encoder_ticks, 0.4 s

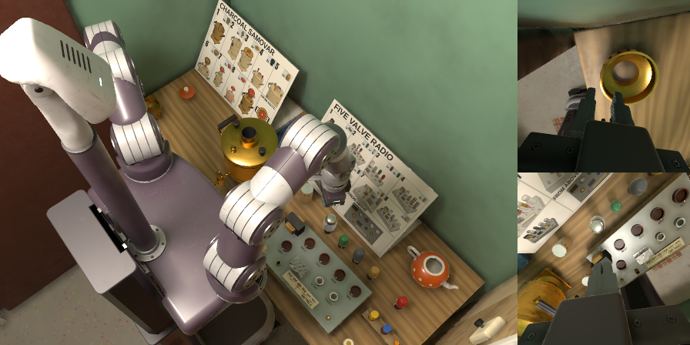R joints -8 21 39 99 1 22 37, 398 -139 259, -1 0 -100, -50 -87 0, 1. L joints 73 57 39 61 1 23 -3, 186 593 96, 0 -1 -100, 95 -32 1, 24. Torso joints 880. Base. Camera -80 -465 1483, 28 37 -88, 78 -62 -2
1958,2282,2494,3171,2057,2296,2469,1,2879,2696,2495,2747,2060,2304,2016,24,880,0,0,2048

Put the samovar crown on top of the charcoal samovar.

1959,2283,2494,3171,2057,2297,2468,6,2895,2771,2456,2678,2045,2331,2058,24,880,0,0,2048
